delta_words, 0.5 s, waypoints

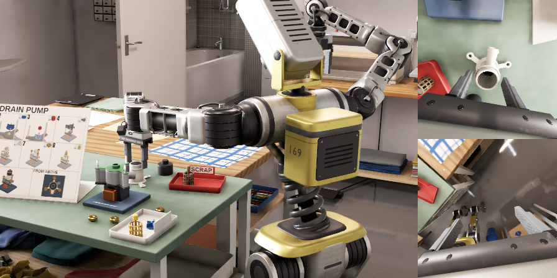R 350 345 2034, 0 100 0, 85 0 53, 110. L -239 637 1943, 0 100 0, -79 0 61, 61. Base. Camera 704, 0 27 96, 100 0 0

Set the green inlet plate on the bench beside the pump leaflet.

R right 0 L right 1 up 57 near 1 B500500500
